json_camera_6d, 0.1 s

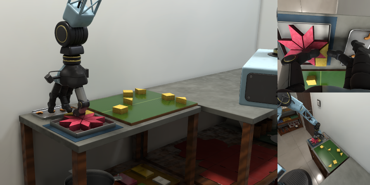R -232 72 1169, -4 96 27, -70 -22 68, 20, tips 0 -24 158, 30 95 176, 0 20 161, -30 94 176. Camera 1174, 2 -97 -24
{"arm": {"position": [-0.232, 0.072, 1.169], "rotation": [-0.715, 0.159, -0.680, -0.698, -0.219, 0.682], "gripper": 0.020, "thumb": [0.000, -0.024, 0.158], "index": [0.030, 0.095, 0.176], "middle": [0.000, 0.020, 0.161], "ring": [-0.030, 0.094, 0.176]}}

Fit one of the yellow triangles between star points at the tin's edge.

{"arm": {"position": [-0.232, 0.072, 1.169], "rotation": [-0.715, 0.159, -0.680, -0.697, -0.220, 0.682], "gripper": 0.022, "thumb": [0.000, -0.025, 0.158], "index": [0.030, 0.096, 0.176], "middle": [0.000, 0.021, 0.161], "ring": [-0.030, 0.094, 0.176]}}
